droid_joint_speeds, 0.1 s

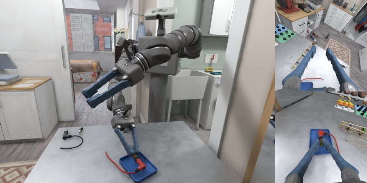R joints 51 -2 -48 48 -133 41 -56, 745 137 47, 52 65 -56, 85 -47 24, 8. L joints 105 6 -148 37 -153 -33 136, 884 63 309, 65 -55 -52, -55 -81 17, 38. Camera 1204 357 456, -87 -40 -29, -42 91 3

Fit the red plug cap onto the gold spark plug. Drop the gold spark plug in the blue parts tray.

[0.00, -0.01, 0.00, -0.02, 0.01, -0.01, -0.02, 1.00, 0.00, 0.00, 0.00, 0.00, 0.00, 0.00, 0.00, 0.69]
